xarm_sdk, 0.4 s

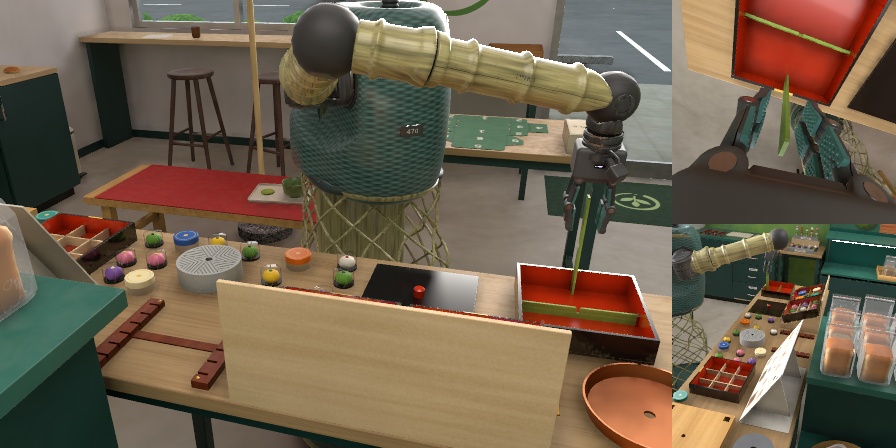R 676 130 1013, -9 5 -99, -56 -83 1, 44. Base. Camera 1458 -631 1460, -86 29 -42, 33 94 -1
arm.set_servo_cartesian([676.0, 129.6, 1012.9, 179.6, 6.0, -33.9])
arm.set_gripper_position(334)
base.move(0.0, 0.0, 0.0)

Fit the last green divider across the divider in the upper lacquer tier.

arm.set_servo_cartesian([678.5, 127.9, 1011.2, 179.3, 38.7, -34.5])
base.move(0.1, 0.0, 0.0)
